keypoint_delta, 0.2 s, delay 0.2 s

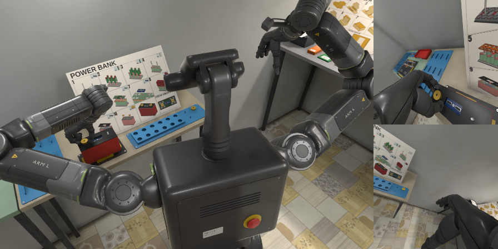R 266 422 766, 0 100 0, -27 0 96, 96, tips 15 -12 123, 21 106 124, 4 106 125, -13 107 122, -28 104 102. L -387 654 640, 0 100 1, 100 0 -4, 28, tips 15 -25 124, 23 -68 125, 6 -68 125, -10 -40 66, -22 -39 59. Base. Camera 761, -1 67 74, 100 2 0

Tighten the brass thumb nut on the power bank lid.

R499499498501501501501501501 L500501499504500499495500499t500500501i500500500m500500500r500500500l500500499 B500500500
